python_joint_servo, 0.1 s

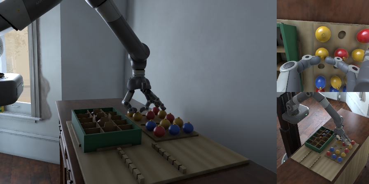R joints 0 42 6 95 -19 48 -4, 657 50 1015, 4 0 -100, 100 1 4, 13, tips 0 -19 158, 30 125 157, 0 17 160, -30 124 157. Torso joints 905. Base. Camera 261 -821 1277, 40 90 -17, 91 -40 5
arm.servo_j([-0.004, 0.739, 0.107, 1.651, -0.329, 0.833, -0.064])
arm.gripper.move(0.013)
arm.move_thumb(0.000, -0.019, 0.158)
arm.move_index(0.030, 0.125, 0.157)
arm.move_middle(0.000, 0.017, 0.160)
arm.move_ring(-0.030, 0.124, 0.157)
torso.move(0.905)
base.move(0.000, 0.000, 0.000)

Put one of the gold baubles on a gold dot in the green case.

arm.servo_j([-0.004, 0.738, 0.107, 1.652, -0.329, 0.832, -0.064])
arm.gripper.move(0.005)
arm.move_thumb(0.000, -0.015, 0.158)
arm.move_middle(0.000, 0.012, 0.160)
